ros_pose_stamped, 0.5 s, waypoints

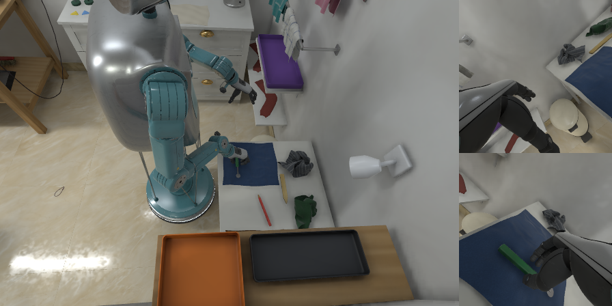R 316 -140 25, 0 0 -100, 98 -19 0, 28, tips 15 25 125, 21 68 125, 4 68 125. L 384 101 193, 0 0 -100, -98 18 0, 96, tips 15 12 123, 21 -106 124, 4 -106 125. Base. Camera 58 -667 1079, 19 48 -86, 97 -24 8
right_pose: {position: {x: 0.3161, y: -0.1396, z: 0.0254}, orientation: {x: 0.770, y: 0.638, z: 0.001, w: 0.002}}
right_gripper: {position: 0.0283}
right_thumb: {thumb_x: 0.0147, thumb_y: 0.0248, thumb_z: 0.1247}
right_index: {index_x: 0.0213, index_y: 0.0682, index_z: 0.1251}
right_middle: {middle_x: 0.0038, middle_y: 0.0681, middle_z: 0.1249}
left_pose: {position: {x: 0.3841, y: 0.1014, z: 0.1927}, orientation: {x: 0.641, y: -0.767, z: 0.002, w: 0.000}}
left_gripper: {position: 0.0960}
left_thumb: {thumb_x: 0.0152, thumb_y: 0.0120, thumb_z: 0.1231}
left_index: {index_x: 0.0212, index_y: -0.1056, index_z: 0.1242}
left_middle: {middle_x: 0.0041, middle_y: -0.1062, middle_z: 0.1253}
base: {forward: 0.0000, left: 0.0000, turn_left: 0.000}

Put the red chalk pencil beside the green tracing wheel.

right_pose: {position: {x: 0.3258, y: -0.1766, z: 0.0529}, orientation: {x: 0.766, y: 0.642, z: 0.000, w: -0.001}}
right_gripper: {position: 0.0282}
right_thumb: {thumb_x: 0.0149, thumb_y: 0.0246, thumb_z: 0.1239}
right_index: {index_x: 0.0213, index_y: 0.0684, index_z: 0.1249}
right_middle: {middle_x: 0.0038, middle_y: 0.0678, middle_z: 0.1249}
left_pose: {position: {x: 0.3841, y: 0.1013, z: 0.1919}, orientation: {x: 0.644, y: -0.765, z: 0.002, w: 0.000}}
left_middle: {middle_x: 0.0041, middle_y: -0.1061, middle_z: 0.1253}
base: {forward: 0.0001, left: -0.0003, turn_left: 0.000}
